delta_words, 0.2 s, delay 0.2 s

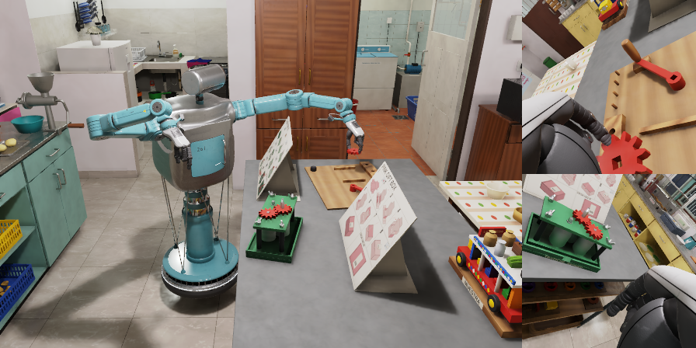R -300 609 1467, 1 100 0, 65 0 -76, 42, tips 15 8 125, 15 86 125, 6 43 74. L 449 716 1887, 0 100 0, -62 0 78, 30, tips 15 -15 124, 16 -76 126, 6 -44 63. Base. Camera 854, 0 41 91, 100 1 0

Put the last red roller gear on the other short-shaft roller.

R left 1 open 1t500499500i501500500m500500501 L left 61 up 81 near 39 ccw 4 close 15t501486498i501514498m500500500 B500500500
